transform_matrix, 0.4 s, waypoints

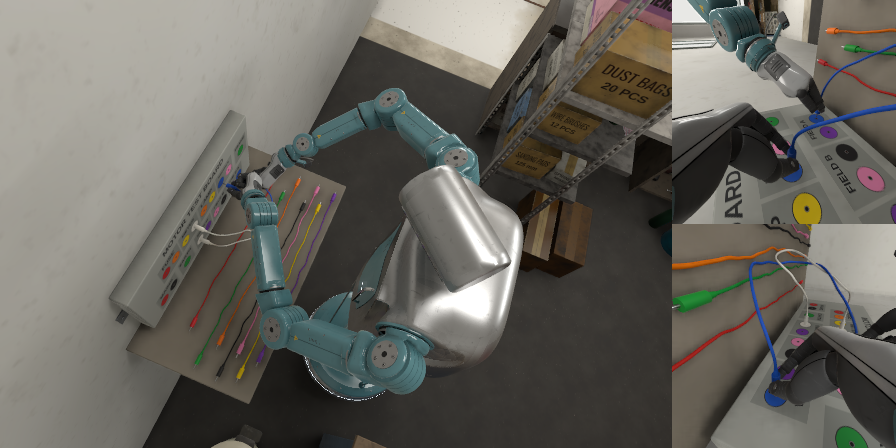R 583 -195 81, 77 2 -63, -3 100 0, 1, tips 15 36 124, 16 59 126, 7 45 66. L 583 -98 186, 77 1 -64, -1 100 0, 1, tips 15 -35 124, 16 -58 126, 7 -44 66. Base. Camera 224 421 1346, 3 -42 -91, -92 -37 14
right matrix: -0.635 -0.030 0.772 0.583 -0.017 1.000 0.024 -0.195 -0.773 0.003 -0.635 0.081; gripper: 0.001; thumb: 0.015 0.036 0.124; index: 0.016 0.059 0.126; middle: 0.007 0.045 0.066
left matrix: -0.639 -0.012 0.770 0.583 -0.006 1.000 0.011 -0.098 -0.770 0.002 -0.639 0.186; gripper: 0.001; thumb: 0.015 -0.035 0.124; index: 0.016 -0.058 0.126; middle: 0.007 -0.044 0.066
base: 0.000 0.000 0.000

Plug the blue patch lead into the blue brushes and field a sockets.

right matrix: -0.635 -0.029 0.772 0.591 -0.017 1.000 0.024 -0.195 -0.772 0.002 -0.635 0.082; gripper: 0.000; thumb: 0.016 0.043 0.122; index: 0.017 0.051 0.124; middle: 0.007 0.045 0.065
left matrix: -0.639 -0.013 0.769 0.591 -0.007 1.000 0.011 -0.098 -0.769 0.001 -0.639 0.186; gripper: 0.000; thumb: 0.016 -0.042 0.122; index: 0.017 -0.051 0.124; middle: 0.007 -0.044 0.065
